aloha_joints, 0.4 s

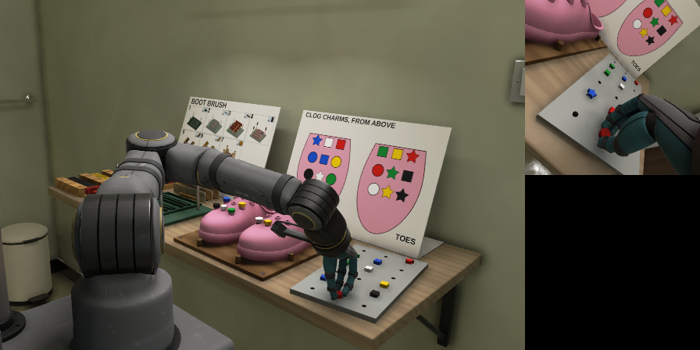R joints -55 80 -89 134 120 77 -86, 434 -93 13, 0 0 -100, 100 0 0, 10, tips 12 26 105, 21 49 106, 5 49 105. Torso joints 530. Base. Camera -238 -530 420, 71 67 -24, 69 -72 3
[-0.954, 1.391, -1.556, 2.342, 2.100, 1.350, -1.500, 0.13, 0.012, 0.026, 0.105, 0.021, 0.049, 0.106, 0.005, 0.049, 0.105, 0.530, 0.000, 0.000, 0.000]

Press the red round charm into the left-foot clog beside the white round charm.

[-1.072, 1.366, -1.662, 2.335, 1.992, 1.330, -1.371, 0.00, 0.013, 0.037, 0.102, 0.020, 0.043, 0.104, 0.005, 0.046, 0.104, 0.530, 0.000, 0.000, 0.000]
